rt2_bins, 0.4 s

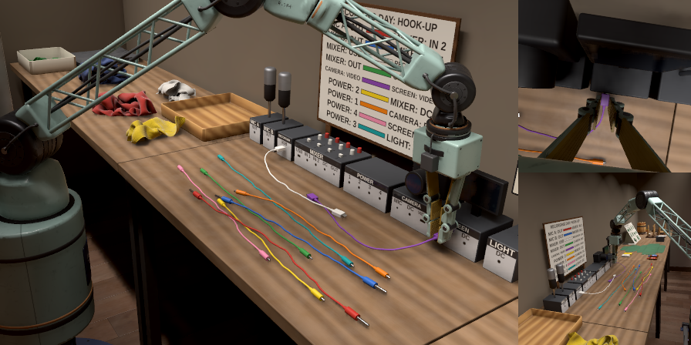R 896 -483 57, 9 2 -100, 22 -98 0, 19. Base. Camera 107 -1404 686, 32 86 -40, 94 -35 1

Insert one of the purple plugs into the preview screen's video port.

0 134 130 128 128 128 128 242 128 128 128
